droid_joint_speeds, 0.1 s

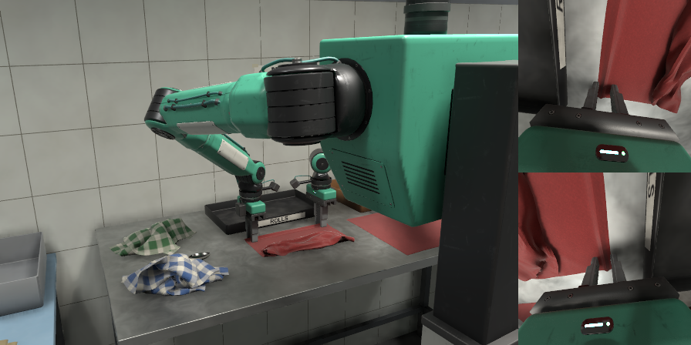R joints 73 34 -105 88 76 -66 -27, 584 -181 13, -1 -1 -100, 100 -6 -1, 23. L joints 84 15 -123 80 90 -55 -28, 602 68 13, 0 0 -100, -100 7 0, 23. Torso joints 782. Base. Camera -508 642 567, 85 -46 -27, -48 -87 -3

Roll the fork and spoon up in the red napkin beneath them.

[0.00, 0.00, 0.00, 0.00, -0.01, 0.01, 0.00, 0.82, 0.00, 0.00, 0.00, 0.00, 0.00, 0.00, 0.00, 0.81, 0.000, 0.000, 0.000, 0.00]
